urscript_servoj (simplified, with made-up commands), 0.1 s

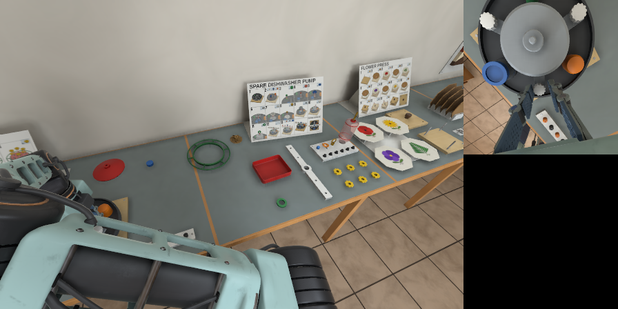R joints -77 53 -43 86 41 58 131, 400 430 117, 0 1 -100, 95 -31 0, 33. Torso joints 438. Base. Camera -3 109 727, 67 -22 -71, -31 -95 0
servoj([-1.3380, 0.9209, -0.7562, 1.4952, 0.7073, 1.0075, 2.2791])
rq_move(194)
set_torso([0.438])
set_base([0.000, 0.000, 0.0000])

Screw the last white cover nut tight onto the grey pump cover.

servoj([-1.2816, 0.8816, -0.6547, 1.5003, 0.6144, 0.9695, 1.8443])
set_base([0.000, 0.000, 0.0002])
